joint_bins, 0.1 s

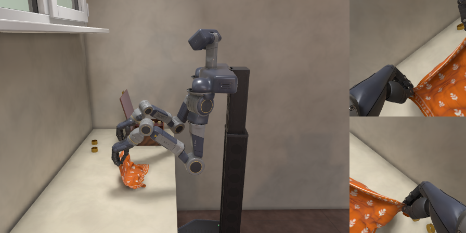R joints -4 35 -39 95 -2 -83 36, 526 34 957, 13 5 -99, 98 17 14, 0, tips 15 37 125, 21 50 126, 4 50 127, -13 47 122, -27 48 110. L joints 36 10 -22 118 10 -83 -4, 469 271 944, 14 -2 -99, -99 -10 -14, 0, tips 16 -38 124, 22 -50 126, 5 -47 125, -13 -47 122, -27 -49 110. Torso joints 615. Base. Camera 70 1432 1542, 10 -95 -29, -99 -11 0

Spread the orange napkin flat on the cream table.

129 127 128 130 128 128 128 0 128 128 128 128 128 128 128 128 128 128 128 128 128 128 128 127 128 128 129 127 127 129 0 128 128 128 128 128 128 128 128 128 128 128 128 128 128 128 128 129 128 128
